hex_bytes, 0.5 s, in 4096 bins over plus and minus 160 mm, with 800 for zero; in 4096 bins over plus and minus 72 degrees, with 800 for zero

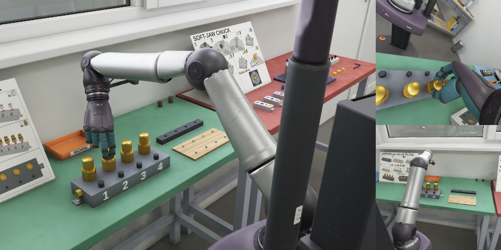R -204 543 929, 0 100 0, 22 0 -98, 25, tips 14 25 124, 24 64 126, 6 66 126, -10 40 66, -21 39 60. Base. Camera 644, 1 44 90, 100 -2 0

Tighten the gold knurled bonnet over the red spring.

8037FB7FD7FD7FED39ED28168A87D87F67EC7EA8017BC7EC8017FE7C48098027CA800800800
